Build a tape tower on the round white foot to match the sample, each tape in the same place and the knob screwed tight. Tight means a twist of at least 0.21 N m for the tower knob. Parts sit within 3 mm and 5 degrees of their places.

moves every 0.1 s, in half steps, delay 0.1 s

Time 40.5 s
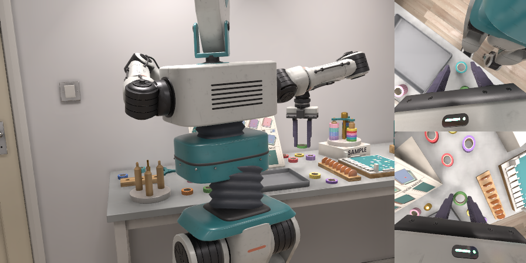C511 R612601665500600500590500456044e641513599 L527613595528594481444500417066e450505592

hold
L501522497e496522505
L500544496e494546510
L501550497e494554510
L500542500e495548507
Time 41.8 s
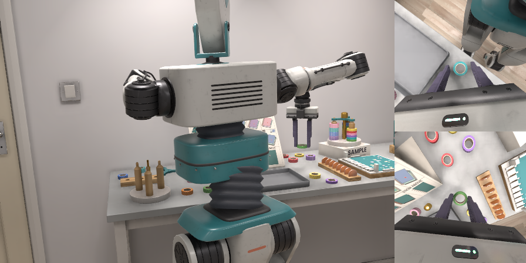C511 R612601665500600500590500456044e641513599 L527625594528594481444500417066e447519594

hold
hold
hold
L498496501
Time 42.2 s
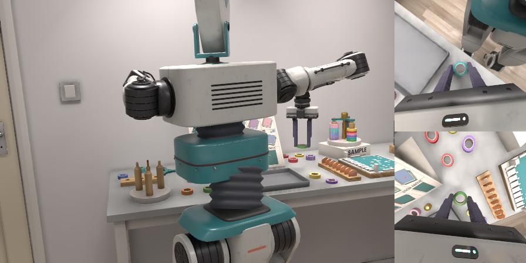C511 R612601665500600500590500456044e641513599 L527625594529594481444500417045e447519594

L497474499500504500500
L493448499500508500500
L470428500500518500500
L445420502498528501500
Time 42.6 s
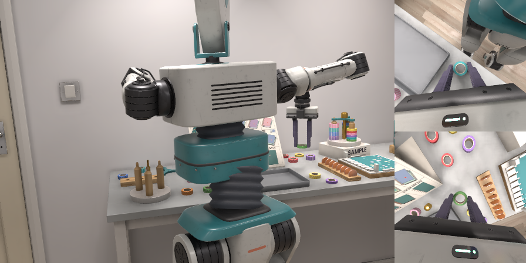C511 R612601665500600500590500456044e641513599 L525617594528594480441500420045e443513593

L424426502498534501500
L410440500498534501500
L401454496500534500500
L394464492500534500500
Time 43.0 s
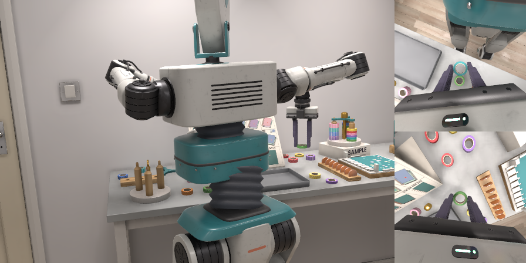C511 R612601665500600500590500456044e641513599 L508602594522594474423500436045e427507586

L390478493498534501500
L389490495498532501500
L396502496498530501500
L408512497499528503500
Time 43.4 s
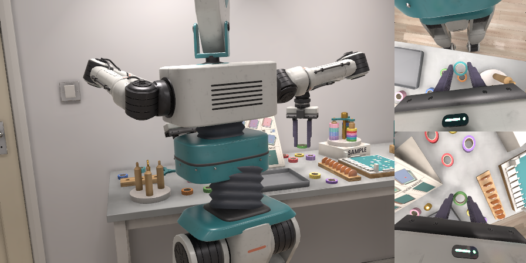C511 R612601665500600500590500456044e641513599 L484597593516594470410501457045e412507576

L443516499499518503500
L478516500
L496510500
hold
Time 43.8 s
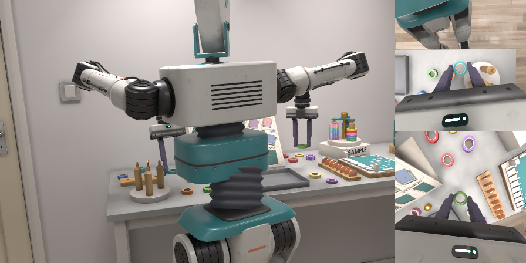C511 R612601665500600500590500456044e641513599 L474601592511594468406500467045e409509574

hold
hold
B498500505
B492500519
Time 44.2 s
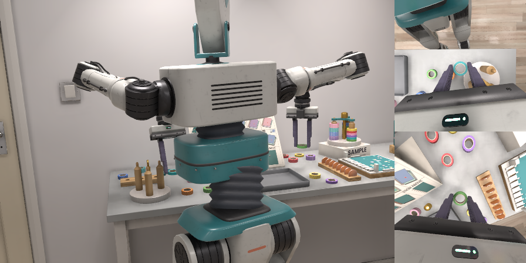C511 R612601665500600500590500456044e640513599 L474601592511594468406500467045e409509573

R499500498 B484500537
R497498499 B478499551
L498500496 B476499556
B478499553
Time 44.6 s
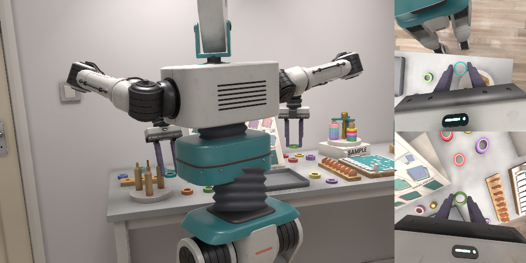C511 R598601669500600500594500467044e634513608 L471601580515594469410500456045e409509550

B483499541
B490499523
L502500504
R503502501
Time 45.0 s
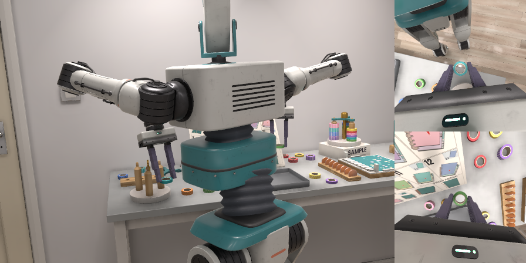C511 R587601671500600500597500477044e631513613 L470601568518594472416500446045e411509536

hold
hold
hold
hold
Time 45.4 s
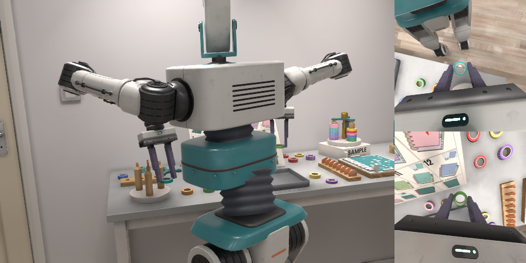C511 R588601671500600500597500477044e631513613 L470601569518594471415500447045e411509537

hold
R485482492 L499482498500508500500
R466462482500502500500 L497462499500518500500
R440454468500506500500 L492446497500528500500
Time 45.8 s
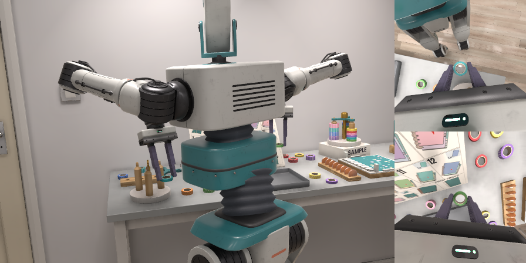C511 R584597669500600500597500476044e631513612 L469597569516594470412500452045e411507537

R419456459500508500500 L486438496500536500500
R410462453500508500500 L476436492498538501500
R409466451498508501500 L465438489498538501500
R406470450498508501500 L452450482498536501500
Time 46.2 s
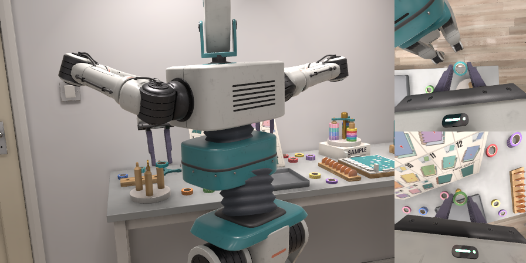C511 R568589660500600501596500471044e629515615 L466584568508594467403500475045e412502536

R405472448498508501500 L441466479500536500500
R406476446498506501500 L434478474499538498500
R406482446498506501500 L432486470498538501500
R406486446500508500500e415564563 L432492470498538501500
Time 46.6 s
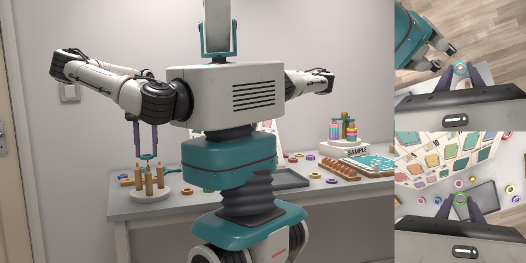C511 R545583647500600500594500465044e616532630 L451577562498594466400500507045e407500526

R407488443500508500500e406548558 L432494470498538501500
R406492441498508501500e401524552 L433494467498538501500
R404494442498508501500e401500548 L432496466501536502500
R404496442498508501500e400482542 L433496467501536502500
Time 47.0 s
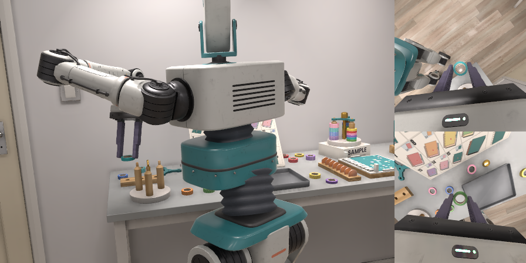C511 R527581636500600500592500460044e600539639 L438576556489594468405500532045e404500518

R406498441498508501500e402474533 L433498467498538501500
R406500441499508503500e398462525 L434498469498538501500
R404502442499508503500e398454517 L434500469500538500500e489510436
R405502444499508503500e395460508 L434500469500538500500e491510432
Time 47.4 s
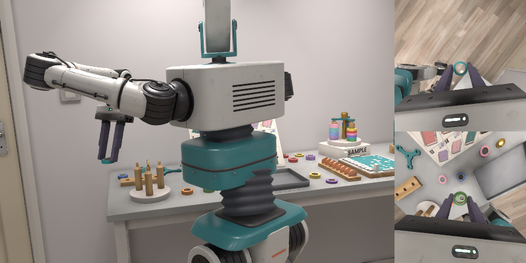C511 R503580621501600500589499454044e571531648 L421576548480594473420500560045e399503500

R405502444499508503500e393480498 L432500470500536500500e493514431
R405504444499508503500e392494489 L433502472498536501500
R404506442499508503500 L433502472498538501500
R405508444499508503500 L434504474500538500500
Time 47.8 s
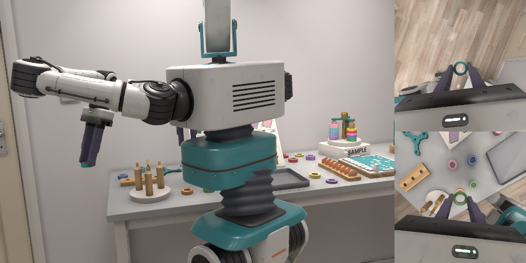C511 R482581609501600500586499449044e546527645 L406576541473594479441501580045e398507485

R403508445499508503500 L432508475501538502500
R405510444 L433512476501538502500
R406514446501504502500 L436518477500538500500
R413518451 L440528480498538501500
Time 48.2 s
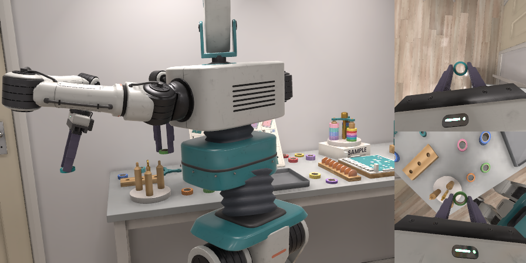C511 R462584596501600500583499445044e524527636 L392579536468594489466500594045e401514470

R427522460 L446538483499536503500
R453520475 L459550487501532502500
R477516487 L474554493500528500500
R492510497 L487540498500516500500
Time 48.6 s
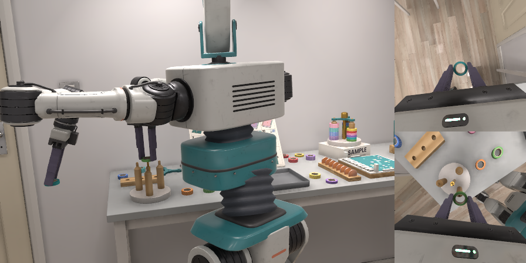C511 R450588590500600500583500444044e515529628 L382589533466594496490500600045e403520461

R498506501 L497522499
hold
hold
L500500500
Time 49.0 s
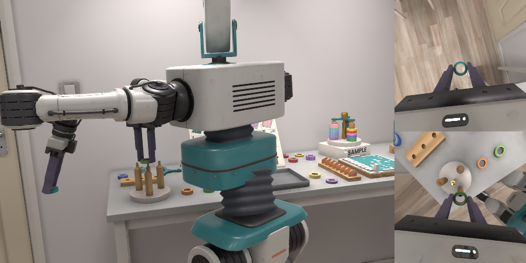C511 R450589590500600500583500444044e515529628 L382592533466594497492500600045e404521460

hold
R500504500
R504524503
R505546504
R504562503
R500572500
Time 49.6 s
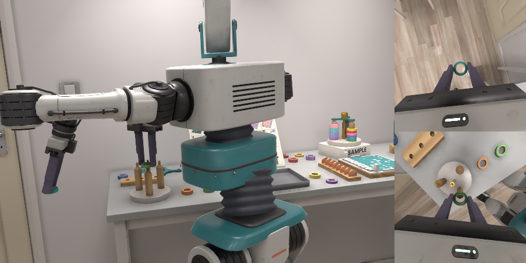C511 R451594590500600500583500444044e515532629 L382592533466594497492500600045e404521460

R500584500
R500590500
R500578500
R500556500
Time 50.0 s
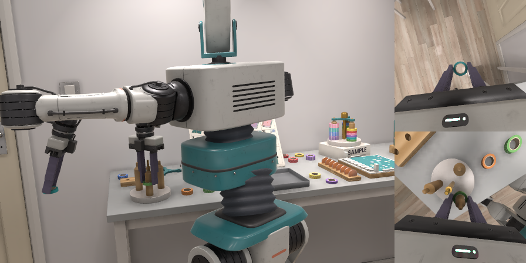C511 R451614590500600500583500444044e516543627 L382592533466594497492500600045e404521460

R500532500
R500512500500500500515
R500504500500500500512
hold
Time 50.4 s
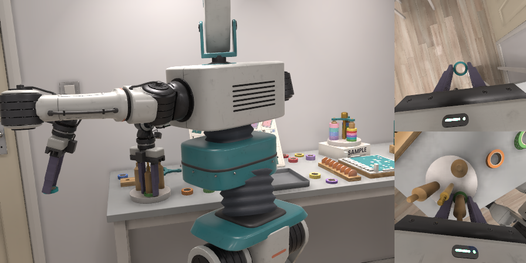C511 R451620590500600500583500444044e516545627 L382592533466594497492500600045e404521460

R500500500
hold
hold
R500494500
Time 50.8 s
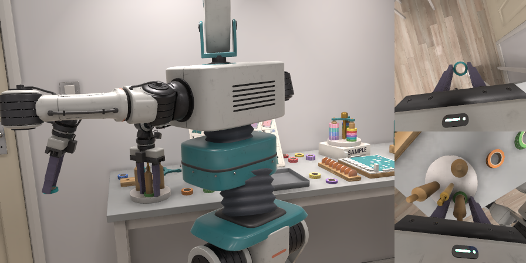C511 R451620590500600500583500444056e516545627 L382592533466594497492500600045e404521460

R500474500
R498446501 L503496501
R498418501 L511480508
R502400499 L525464516500502500500e495480512
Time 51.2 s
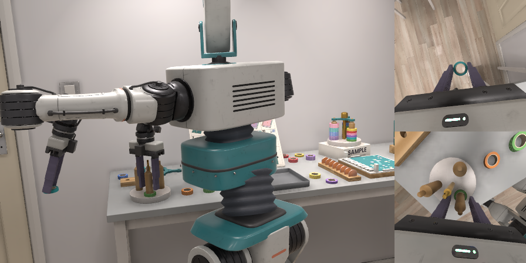C511 R451609590500600500583500444056e516539628 L383590533466594497492500600045e403521461

R503392501 L547458534500514500500
R506394503 L565460550500524500500
R522402516499502498500 L574468558500530500500
R542416528500504500500 L578474563499532498500
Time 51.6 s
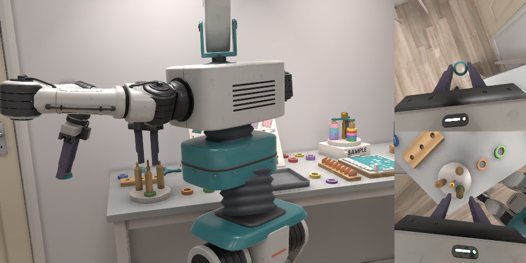C511 R452588591500600500583500444056e516530629 L394582542465594502504500600045e402516466

R564442541500508500500e559466543 L580480566499532498500e487462570
R583468551499510498504e581470550 L579488569500532500500e489464578
R592488555499510498500e592484551 L578494572502532499500e495466580
R594502554499510498500 L578498572501532497500
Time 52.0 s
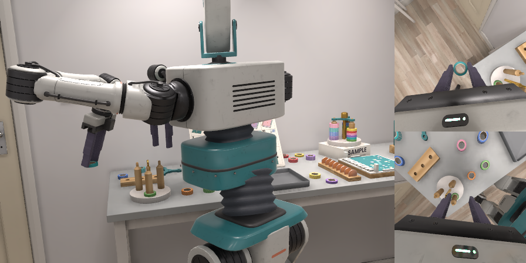C511 R470577602499600500579501439056e534521641 L413579558467594510531501595045e398507487

R596508553499512498500 L576502571501534497500
R598512552499512498500 L578506570502534499500
R599514550501510497500 L579510569502532499500
R599512550501510497500 L579512569502532499500
